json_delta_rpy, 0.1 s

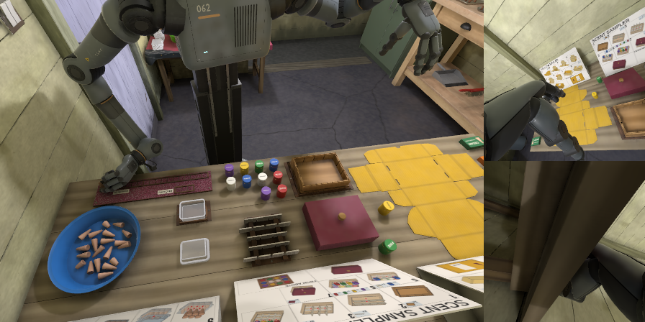R 196 -527 846, 4 -98 -18, 94 -2 34, 10, tips 17 27 124, 25 65 125, 6 44 75, -13 40 67. L 371 420 1226, 1 0 -100, -98 -17 -1, 96, tips 17 13 122, 29 -106 123, 6 -107 125, -18 -107 121. Base. Camera 796 -207 1551, -59 21 -78, 35 94 -1

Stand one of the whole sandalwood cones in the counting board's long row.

{"right": {"position": {"x": -0.1, "y": 0.1, "z": 4.0}, "grip": 0.10}}
